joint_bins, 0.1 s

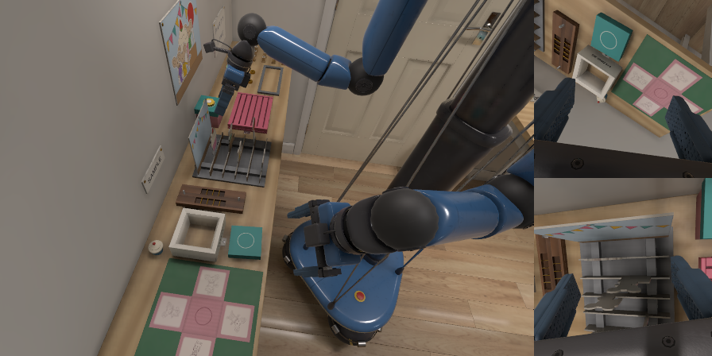R joints 46 -2 111 15 -89 171, 405 -468 193, 41 -5 -91, -52 -83 -19, 94. L joints -12 6 109 24 -96 -3, 497 39 242, 20 -45 -87, 40 85 -34, 94. Torso joints 831. Base. Camera 707 187 724, -39 -50 -78, -84 54 7

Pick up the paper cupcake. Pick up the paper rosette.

128 128 128 128 128 128 255 128 128 127 128 128 128 255 128 129 128 127
